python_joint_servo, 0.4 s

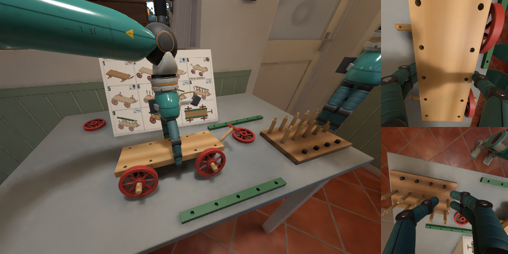R joints 90 82 -98 102 -83 64 97, 443 -368 882, 1 0 -100, -49 87 0, 21, tips 0 -20 146, 12 19 147, -12 18 147. L joints 80 29 -77 75 -90 81 -105, 449 28 805, -21 -6 -98, -95 -24 22, 98, tips 0 59 146, 12 -56 147, -12 -56 147. Torso joints 479. Base. Head -3 36. Camera 196 -4 1049, 81 -4 -58, -5 -100 0
right.servo_j([1.564, 1.430, -1.705, 1.782, -1.457, 1.123, 1.699])
right.gripper.move(0.021)
right.move_thumb(0.000, -0.020, 0.146)
right.move_index(0.012, 0.019, 0.147)
right.move_middle(-0.012, 0.018, 0.147)
left.servo_j([1.390, 0.499, -1.337, 1.306, -1.577, 1.422, -1.836])
left.gripper.move(0.098)
left.move_thumb(0.000, 0.059, 0.146)
left.move_index(0.012, -0.056, 0.147)
left.move_middle(-0.012, -0.056, 0.147)
torso.move(0.479)
base.move(0.000, 0.000, 0.000)
head.move(-0.051, 0.620)

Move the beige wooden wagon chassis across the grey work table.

right.move_index(0.012, 0.018, 0.147)
left.servo_j([1.382, 0.492, -1.341, 1.293, -1.582, 1.414, -1.843])
left.gripper.move(0.083)
left.move_thumb(0.000, 0.034, 0.146)
left.move_index(0.012, -0.033, 0.147)
left.move_middle(-0.012, -0.034, 0.147)
head.move(-0.053, 0.619)
